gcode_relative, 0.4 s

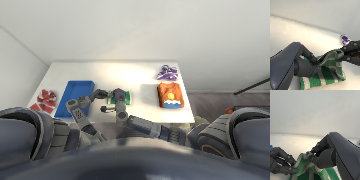R 389 153 151, 50 49 -72, 87 -28 41, 1, tips 14 36 125, 22 52 126, 1 52 126, -12 47 122, -28 49 109. L 391 214 92, 0 -86 -50, -100 0 0, 0, tips 17 -37 125, 21 -51 126, 9 -52 127, -13 -47 122, -27 -49 110. Base. Head 0 62. Camera 97 1 746, 47 0 -88, 0 -100 0

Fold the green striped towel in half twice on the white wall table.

T1 G91 G1 X13.1 Y-1.4 Z2.2 A-1.0 B0.0 C0.0 S0.0
T2 G91 G1 X11.1 Y2.8 Z9.1 A0.0 B0.0 C0.0 S0.6
